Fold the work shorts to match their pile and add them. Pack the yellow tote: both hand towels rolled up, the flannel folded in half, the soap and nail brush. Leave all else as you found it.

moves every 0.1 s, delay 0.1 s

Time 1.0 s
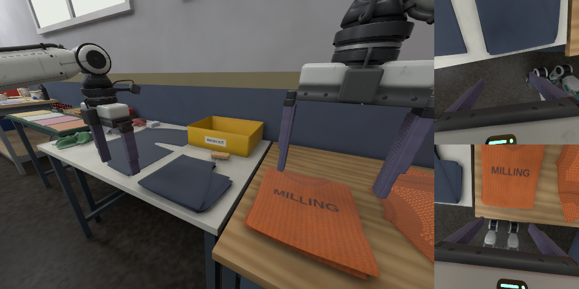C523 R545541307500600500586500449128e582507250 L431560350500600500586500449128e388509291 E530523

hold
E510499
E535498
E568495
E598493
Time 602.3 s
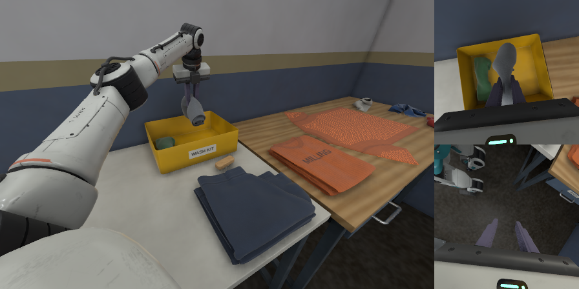C531 R608562224503598518569485571050e610536150 L473558426488594533589495545020e449520339 E543531

L500499502501499500500
hold
hold
hold
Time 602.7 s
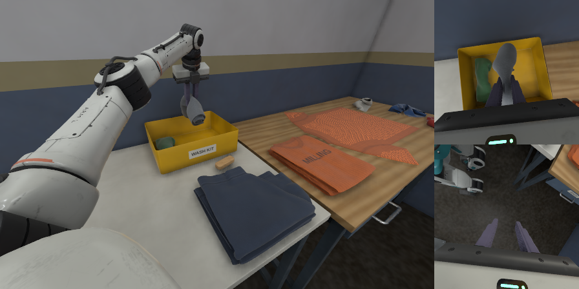C531 R608562224503598518569485571050e610536150 L472558427488593534589495546020e451520339 E543531

hold
L500499499
L500499499500499500500
hold
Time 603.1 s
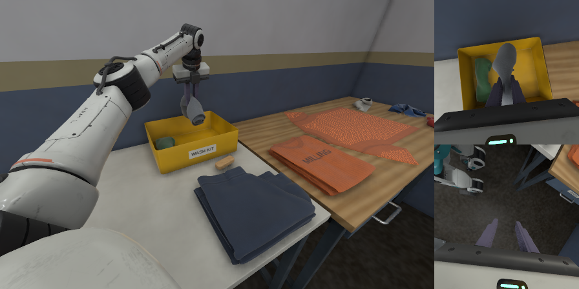C531 R608562224503598518569485571050e610536150 L472557427488593534589495546020e451520339 E543531

hold
hold
hold
hold
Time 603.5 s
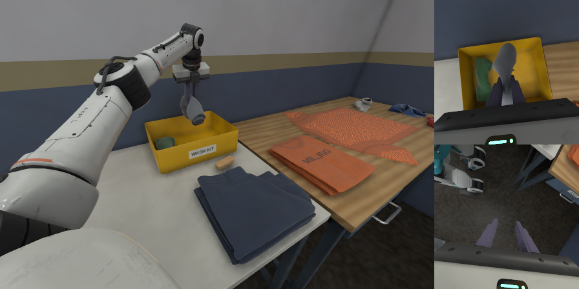C531 R608562224503598518569485571050e610536150 L472557427488593534589495546020e451520339 E543531

hold
hold
hold
hold
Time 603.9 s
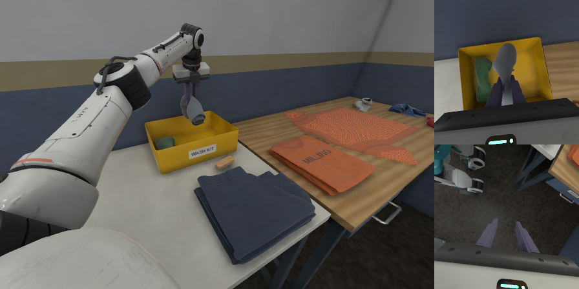C531 R608562224503598518569485571050e610536150 L472557427488593534589495546020e451520339 E543531

hold
hold
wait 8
L500514502
L501528504499500501500
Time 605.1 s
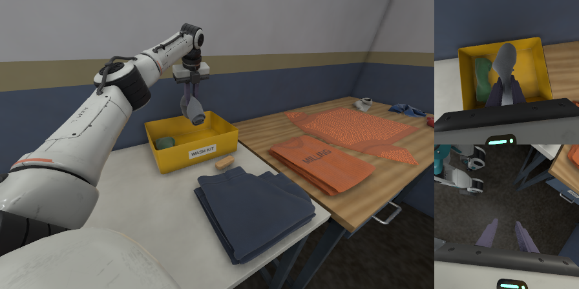C531 R608562224503598518569485571050e610536150 L473558427488593534589495546020e451520340 E543531

L502535506498500501500
L503533506498500501500
L503532505498500501500
L502532505
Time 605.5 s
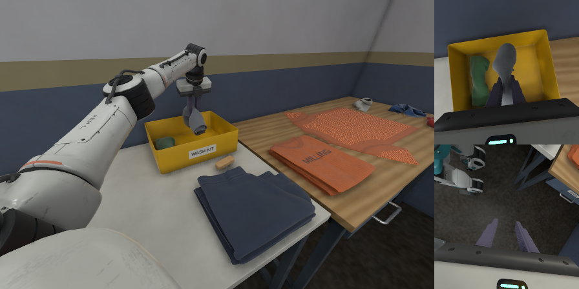C531 R608562224503598518569485571050e610536150 L473573429486594532589498546020e452526341 E543531

L502533505499499501500
L501532505498499501500
L499524502498500501500
L494517499498500501500
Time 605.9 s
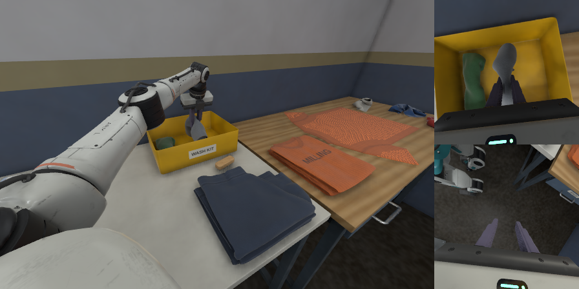C531 R608562224503598518569485571050e610536150 L474587431485594529589500546020e457532342 E543531

L491514497498500500500
L492513497498500500500
L492514497498500501500e493502500
L492514496498500501500
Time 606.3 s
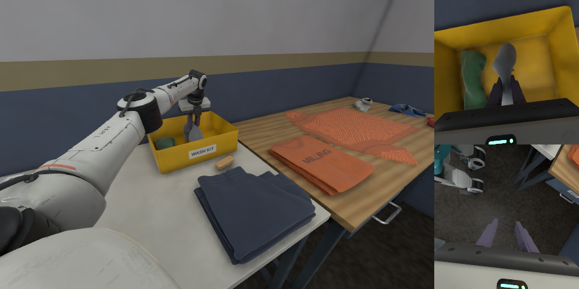C531 R608562224503598518569485571050e610536150 L471593430484595526589502546020e455535342 E543531

L491513496498499500500
L491513496
L492513496499500500500
L491513496498500501500
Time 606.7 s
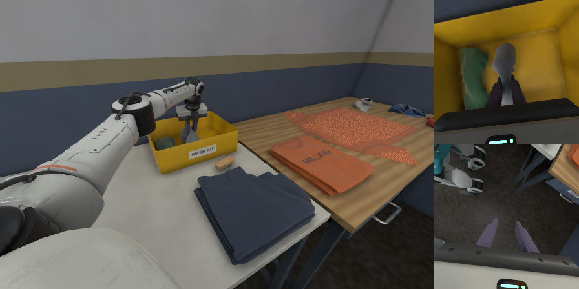C531 R608562224503598518569485571050e610537149 L467599429484596524589503546020e451537343 E543531

L491513497
L492513497
L493513496499500500500
L495512497
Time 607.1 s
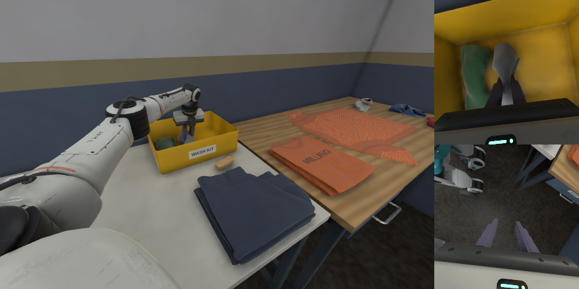C531 R608562224503598518569485571050e610537149 L463605427483596523589505546020e447540343 E543531

L495512497499500500500
L496512498
L497507499499500500500
hold
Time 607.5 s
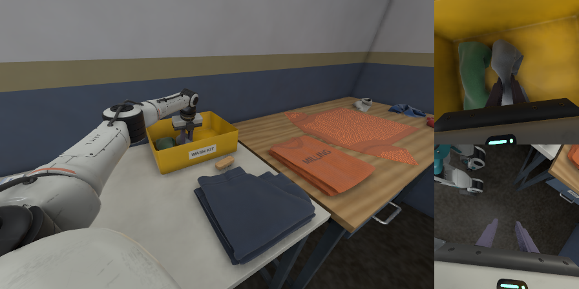C531 R608562224503598518569485571050e610537150 L461610426483596522589505546020e444542342 E543531

hold
L499500499500500499505
L497499499501500499506
L496497499
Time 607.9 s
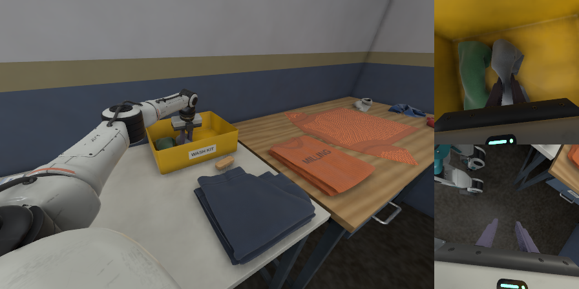C531 R608562224503598518569485571050e610537149 L461610426484596522589504546020e443542342 E543531

L497497498500500499516
L499498499
L501499500500500499512
hold
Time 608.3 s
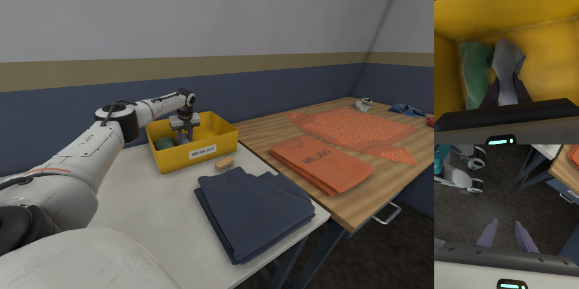C531 R608562224503598518569485571050e610537150 L460609426485596522589503546046e440542342 E543531

L501499500501500499510
hold
L500499501500500500510
L501499501500500500500
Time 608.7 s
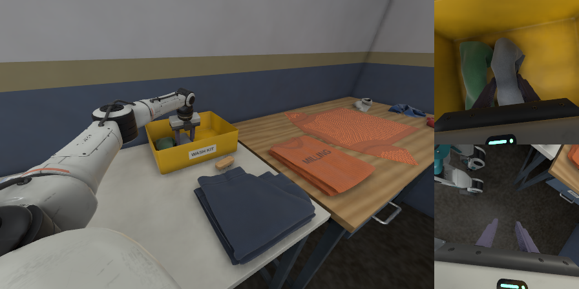C531 R608562224503598518569485571050e610537150 L460609426486596523589502546066e439542342 E543531

L501499500500500499511
L500499500
L500499500501500500510
L501499500501500500500
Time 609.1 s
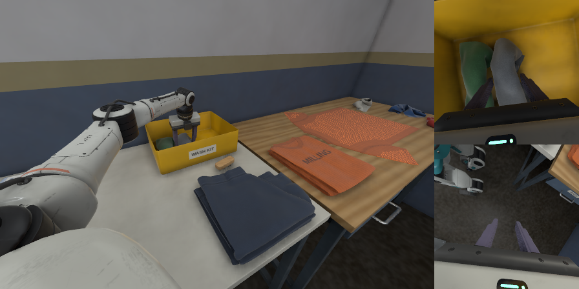C531 R608562224503598518569485571050e610537150 L461608426487596523589501546087e439542342 E543531

L500498500
L501490500
L501481500
L501477500501500500500
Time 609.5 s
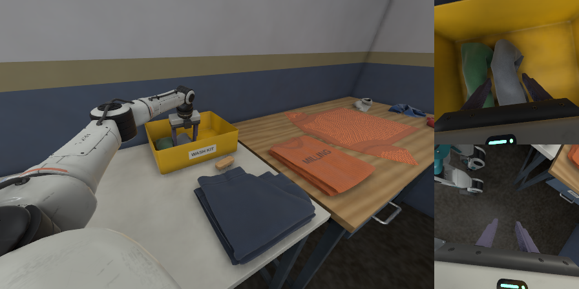C531 R608562224503598518569485571050e610537149 L461605426487596524589500546088e438541342 E543531

L500477499
L500478499
L500477499501500501500
L501473497
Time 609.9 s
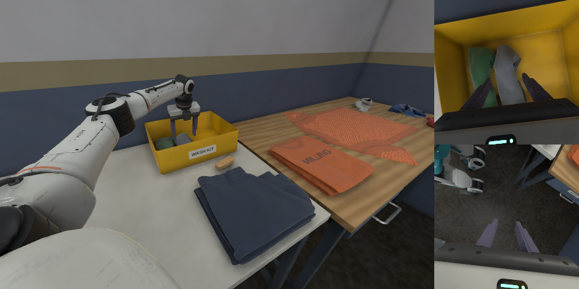C531 R608562224503598518569485571050e610537150 L461595426487596525589500546088e438537341 E543531

L502468495e498486497
L502466494e500483497
L502465493
L503466493500500500500
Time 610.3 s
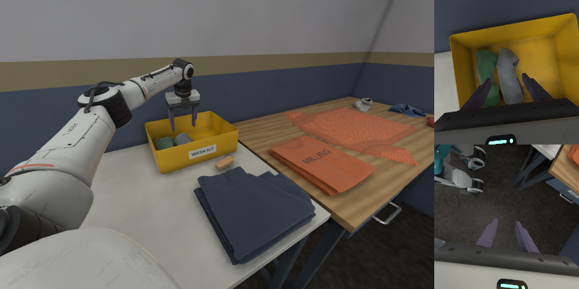C531 R608562224503598518569485571050e610536150 L462581424487596526589500546088e437531341 E543531

L502469494
L501481496
hold
L500500500
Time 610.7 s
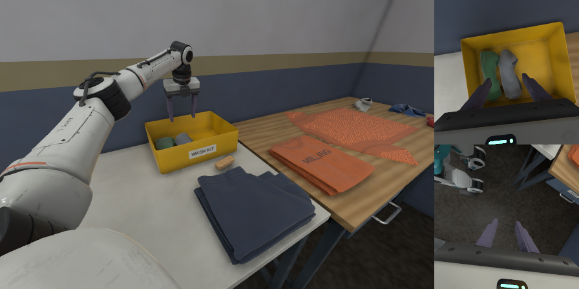C531 R608562224503598518569485571050e610536150 L462570421487596526589500546088e438527340 E543531

hold
L500502501501500501503
L497514508502500501500
L493527514504499502497
L491532517505499502500
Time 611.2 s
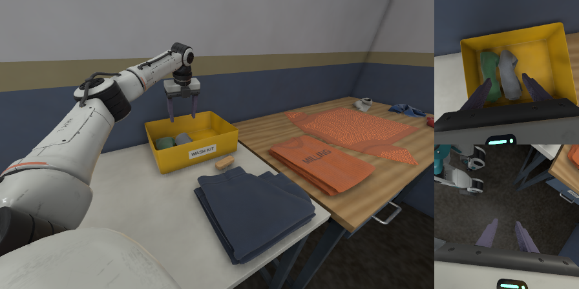C531 R608562224503598518569485571050e610536150 L462573423486595527589500546088e438528340 E543531

L492532518505500502492
L492532517505500502500
L493531516504500502500
L495525511503500502500
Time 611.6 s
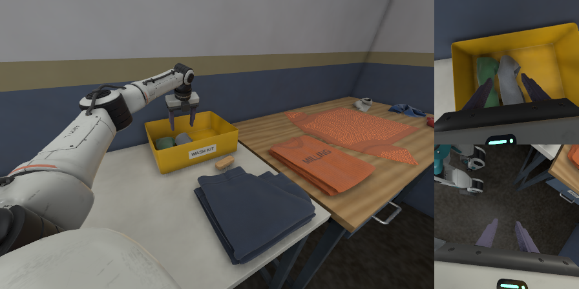C531 R608562224503598518569485571050e610536150 L458587430482592534588500547083e437534341 E543531

L498519505
L499516501
L499516501e499502500
L500516501
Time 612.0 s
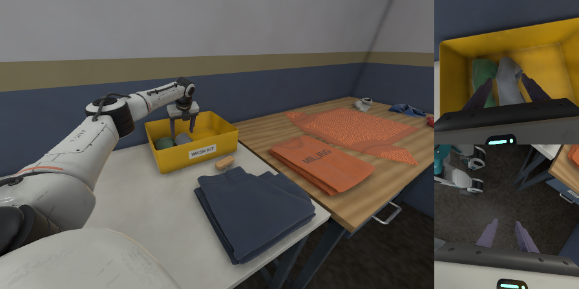C531 R608562224503598518569485571050e610536150 L457596433480591536588500547083e437538341 E543531

L500516502
L500517502
L500516501
L500516501
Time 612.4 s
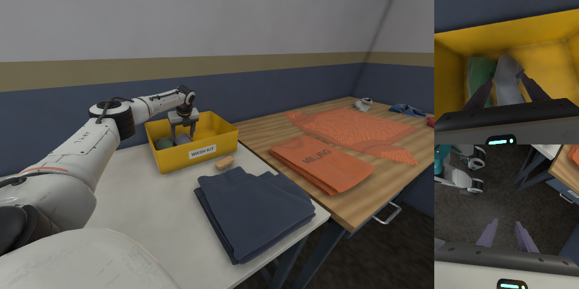C531 R608562224503598518569485571050e610536150 L457604434480591536588500547083e438540342 E543531

L499515501
L499510501
hold
hold
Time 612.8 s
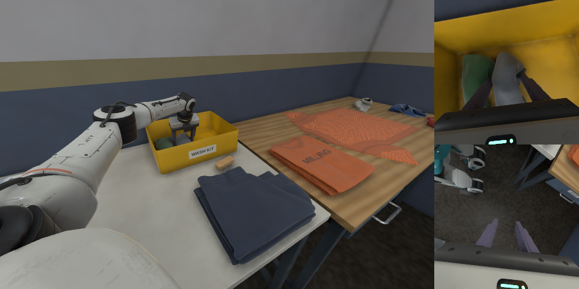C531 R608562224503598518569485571050e610536150 L456610434481591536588500547083e439543342 E543531

hold
L500500500500500500492
hold
hold
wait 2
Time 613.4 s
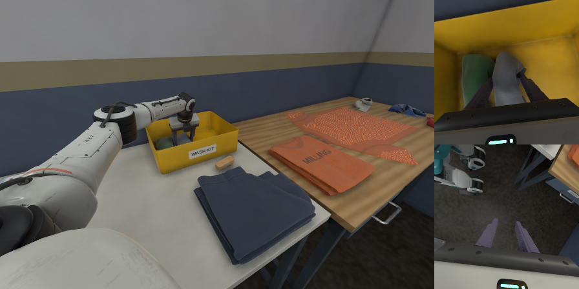C531 R608562224503598518569485571050e610536150 L457610434481591536588500547075e439543342 E543531

hold
L500500500500500500490
L500500500500500500490
hold
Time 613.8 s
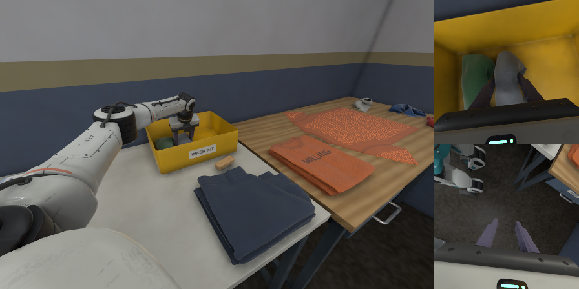C531 R608562224503598518569485571050e610536150 L457610434481591536588500547065e439543342 E543531

hold
L500500500500500500494
hold
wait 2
L501500500500500500490
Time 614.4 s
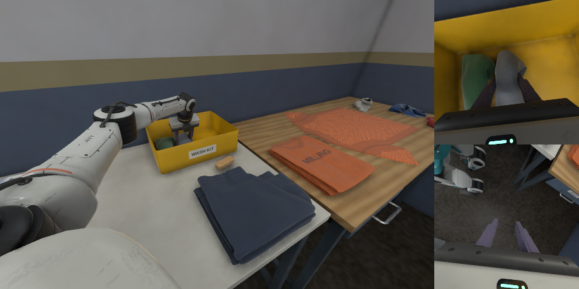C531 R608562224503598518569485571050e610536150 L457610434481591536588500547059e439543342 E543531

L501500500500500500490
hold
hold
L500500500500500500494
hold
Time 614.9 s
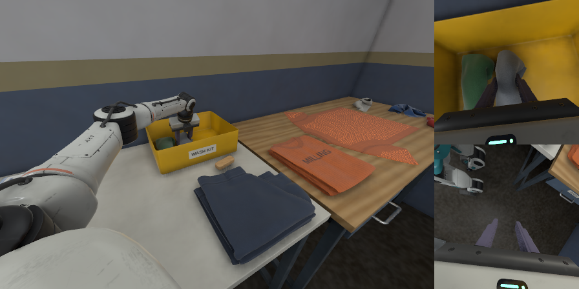C531 R608562224503598518569485571050e610536150 L457610434481591536588500547049e439543342 E543531

hold
hold
L500500500500500500490
L500500500500500500490
hold
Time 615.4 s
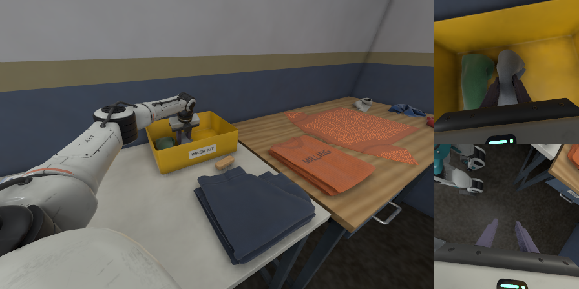C531 R608562224503598518569485571050e610536150 L457610434481591536588500547034e439543342 E543531

hold
L500500501500500500493
hold
hold
hold
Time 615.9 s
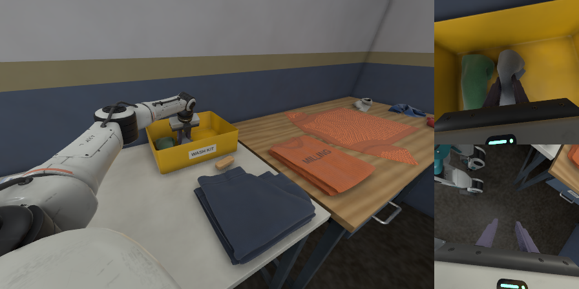C531 R608562224503598518569485571050e610536150 L457609435481591536588500547028e439543342 E543531

L500500500500500500490
L500500500500500500490
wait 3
L500500500500500500508
hold
L500499500
L501495500501500501500
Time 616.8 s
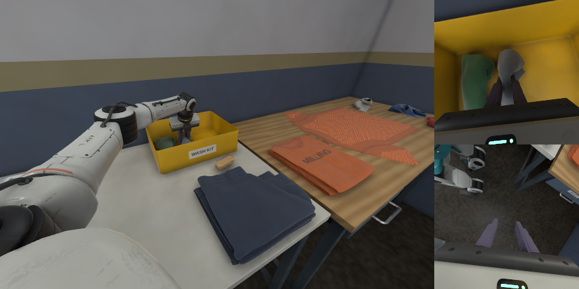C531 R608562224503598518569485571050e610536150 L457609435481591536588500547022e439543342 E543531

L501490501505500502500
L501486501508500504500
L501484501508500504500
L501484502508500504500
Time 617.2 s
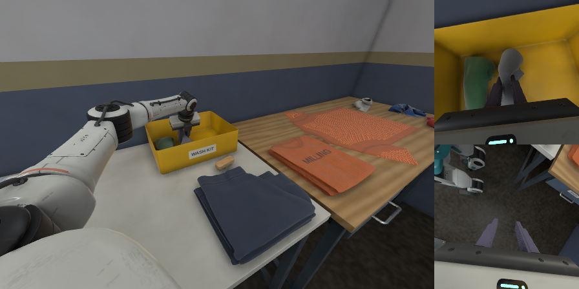C531 R608562224503598518569485571050e610536150 L457606435478588542588500547022e435541341 E543531

L500484502508499505500
L501484501508499505500
L501484501508500504500
L501487501506500503500
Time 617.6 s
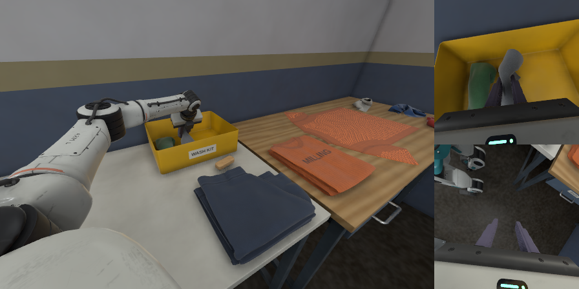C531 R608562224503598518569485571050e610536150 L458599435472580552588500547022e432540340 E543531

hold
hold
hold
L500500500
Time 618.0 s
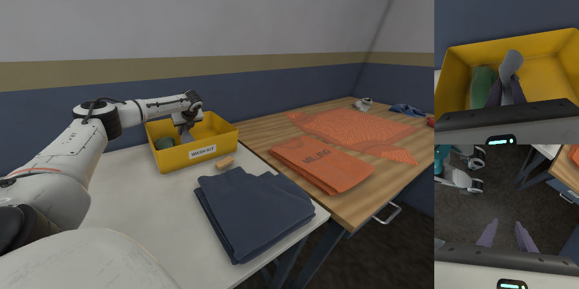C531 R608562224503598518569485571050e610536150 L458595436470577557588500547022e430539340 E543531

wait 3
L500504502499500500500
L501507503498500499500
L502509504497500498500
L501508503496500498500
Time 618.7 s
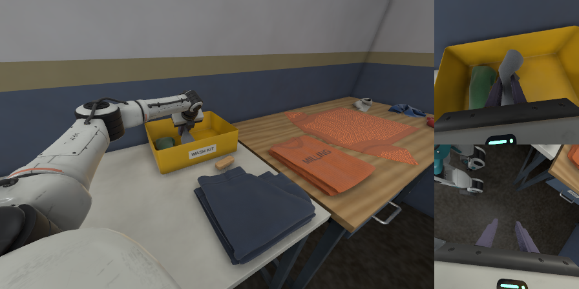C531 R608562224503598518569485571050e610536150 L458597436470578555588500547022e432540340 E543531

L501508499496500498500
L501508495497500498500
L499509494497500498500
L499509493496500498500
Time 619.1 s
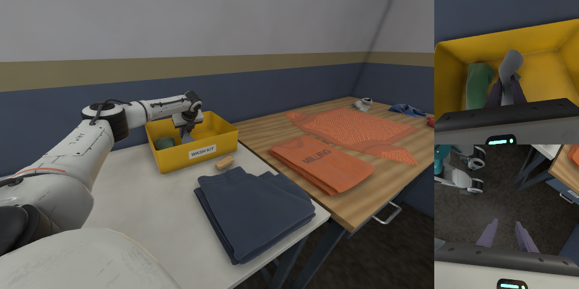C531 R608562224503598518569485571050e610536150 L459601436473582551588500547022e434541341 E543531

L500508493496500498500
L500508493496500498500e499497499
L500509493496500498500
L500508494496500498500
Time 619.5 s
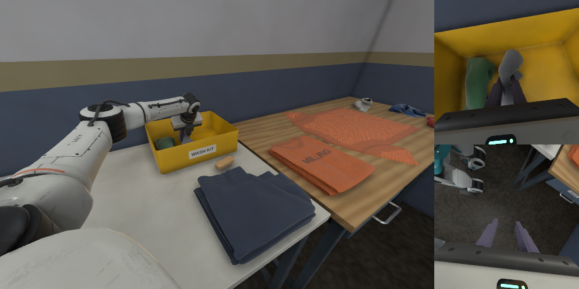C531 R608562224503598518569485571050e610537150 L458605433475585546588500547022e433541340 E543531

L499509493496500498500
L499508494496500498515
L500505496497500498506
L501501498499500499515
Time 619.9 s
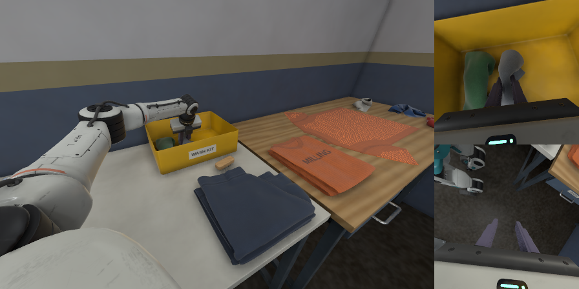C531 R608562224503598518569485571050e610537149 L458608431478588541588500547022e432542340 E543531

L500499500499500500500
L500499501499500499508
L501500501499500499500
L500500500499500500513
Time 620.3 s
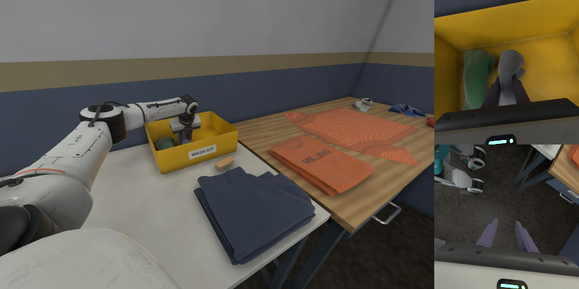C531 R608562224503598518569485571050e610537149 L458608430479589540588500547041e432542340 E543531

L501499500499500500500
L501499500499500499509
L501499500
L500499500499500500508
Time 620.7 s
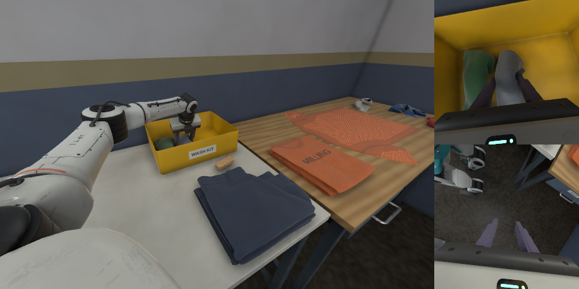C531 R608562224503598518569485571050e610537149 L459608430480590538588500547063e433541341 E543531

L501499500499500500500
L501500500499500499509
L500500500
L500498500499500499500
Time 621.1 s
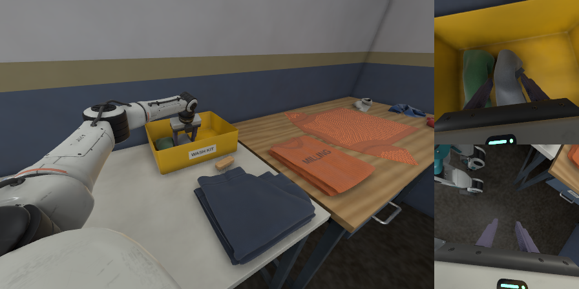C531 R608562224503598518569485571050e610537149 L459608430480591537588500547080e434541341 E543531

L500490500
L500481500498500500500
L500477500498500499500
L501477499
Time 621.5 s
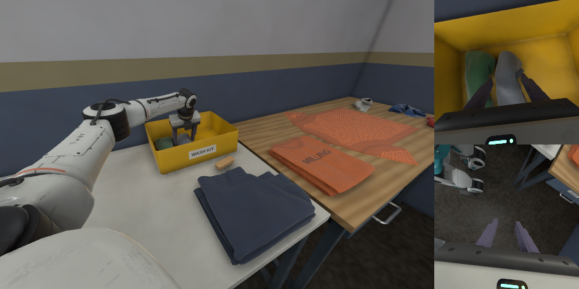C531 R608562224503598518569485571050e610537149 L459604430481592535588500547080e435540341 E543531

L500478499499500500500
L499478499498500500500
L494480496498499499500
L487482493498499499500
